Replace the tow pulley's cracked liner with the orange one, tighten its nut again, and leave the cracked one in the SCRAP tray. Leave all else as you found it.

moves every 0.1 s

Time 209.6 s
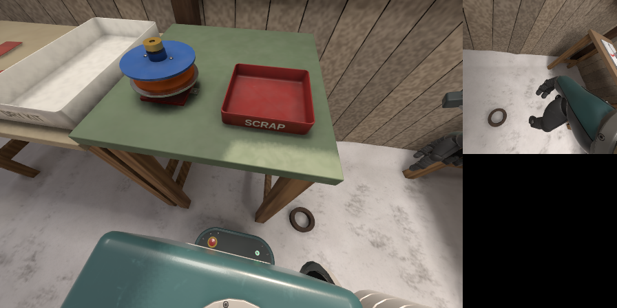C559 R630595300487599491580515558050t515514624i524579626m506579625r490540566l479539559e625552207

R499517499e500518499
R499517499e500518498
R499516499e500518499
R499517500e500518499
R499517500e500518499
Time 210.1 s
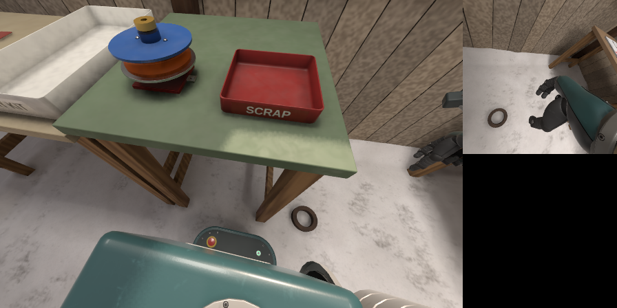C559 R630595300487599491580515558050t515514624i524579626m506579625r490540566l479539559e625553207

R499517500e500518499
R499517499e500518499
R499517499e500518499
R499517499e500518498
R499517500e500517499
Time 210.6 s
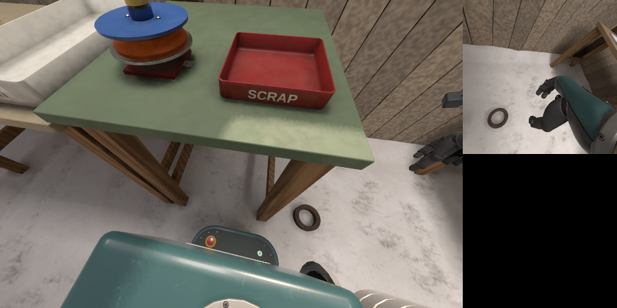C559 R630595300487599491580515558050t515514624i524579626m506579625r490540566l479539559e625552207

R499517500e500517499
R499516500e500517499
R499515499e500517499
R499515499e500517499
R499516499e500517499
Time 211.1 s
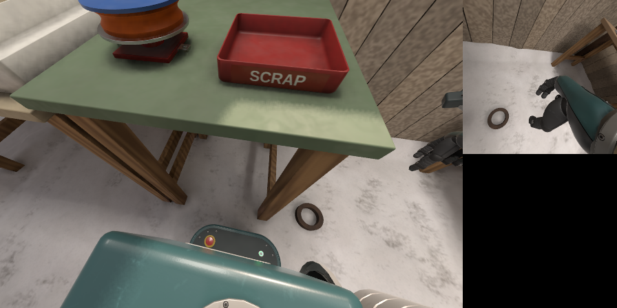C559 R630595300487599491580515558050t515514624i524579626m506579625r490540566l479539559e625552207

R499517500e500517499
R500514500e500517499
R500511500e500517499
R499507499e500514499
R499504499e500509499
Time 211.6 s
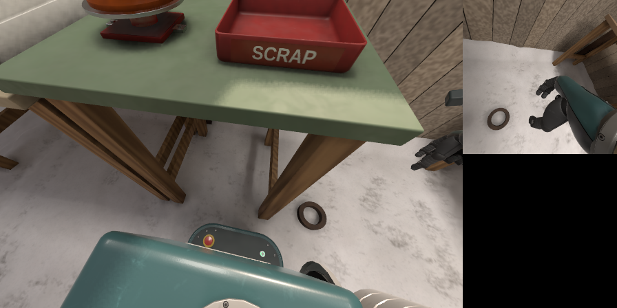C559 R630594300488599491580515558050t515514624i524579626m506579625r490540566l479539559e625552207

Re500503499
R499500500
hold
hold
hold
R499503499t500499500i500502500m500501500
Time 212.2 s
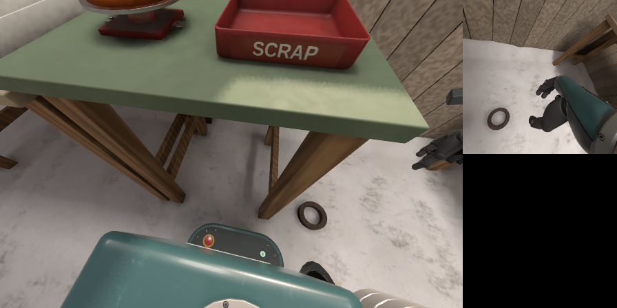C559 R630593300488599491580515558050t515514624i524579626m506579625r490540566l479539559e625552207

R499507499
R499516499i500501500
R499527500
R499542500
R499554499
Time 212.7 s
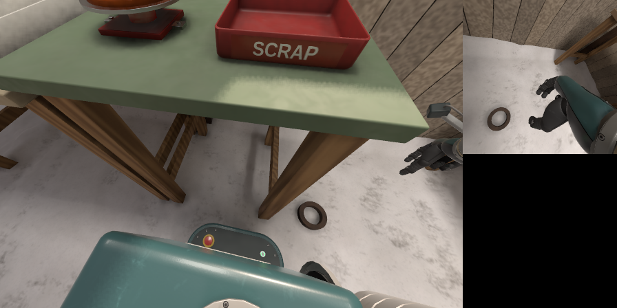C559 R630605300487599491580516558052t515513624i524580626m506580625r490540566l479539559e625552206

R499560499
R499562499
R499562499
R498562499
R498561499
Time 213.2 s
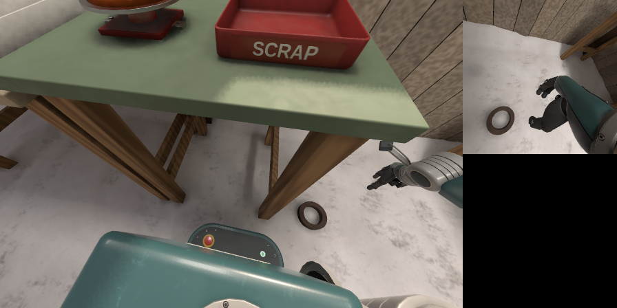C559 R629637300487599491580516558052t515513624i524580626m506580625r490540566l479539559e626554212

R498562499
R499562499
R499561499
R499561499
R499561499
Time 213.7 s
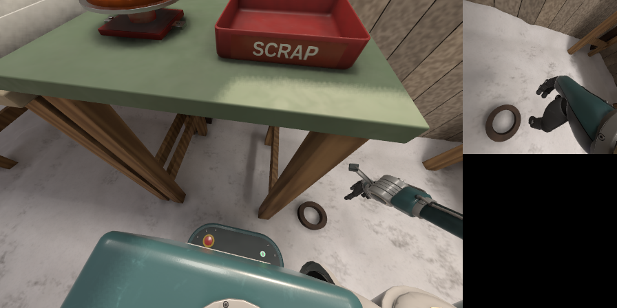C559 R629666299487599491580516558052t515513624i524580626m506580625r490540566l479539559e626563226

R499562499
R499561500
R499561500e487538530
R499560499e483540529
R499555499e480540524
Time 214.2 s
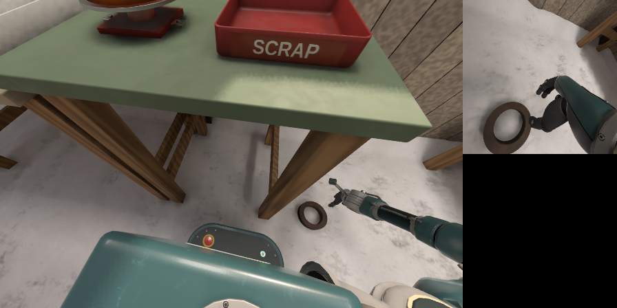C559 R628701299487599491580516558052t515513624i524580626m506580625r490540566l479539559e620581241

R499549498500500499500e478539519
R499539499e480534515
R499530500
R500519500
R500513500
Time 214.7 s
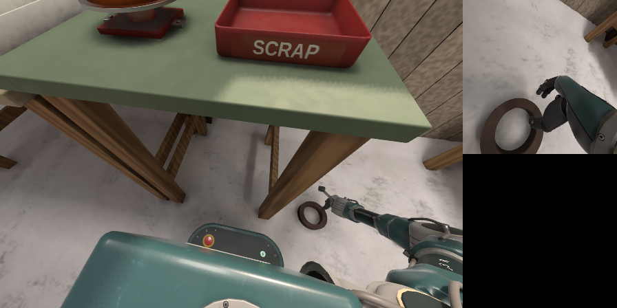C559 R628720298487599491580516558052t515513624i524580626m506580625r490540566l479539559e611596247

R500507500
R500504500
hold
R500499500
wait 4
R501499500
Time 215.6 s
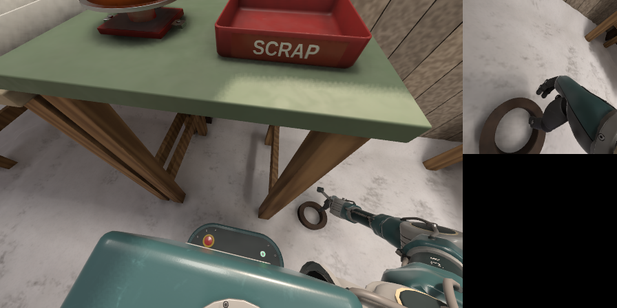C559 R628722298488599491580515558052t515513624i524580626m506580625r490540566l479539559e609598248

hold
hold
hold
R500502500t500505500i500495500m500496500
R500507500
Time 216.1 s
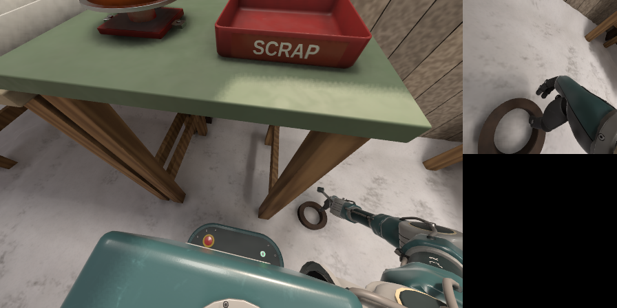C559 R629723298487599491580515558048t515516624i524578626m506578625r490540566l479539559e609599248

R500516500t500505500i500495500m500496500
R500523500t500504500m500499500
R499523500t501513498i499494499m500494499r500500498l500500499
R500517500t500501500i500498500m500499500r499500500l500500501
R501510500i500501500
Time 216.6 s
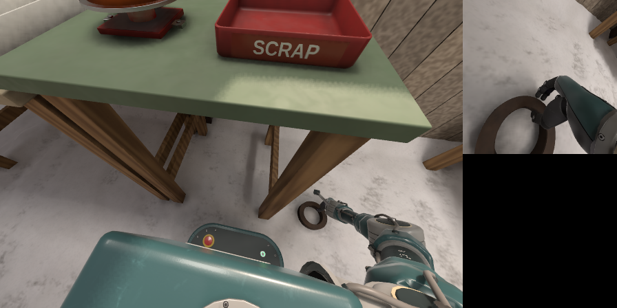C559 R629733299487599491580516558032t516525623i523571625m506573624r490540565l478539559e600608252

R500505500t499494501r500500501
hold
hold
hold
Rt500506500i500494500m501495501
Rt500512500i500489500m501490501
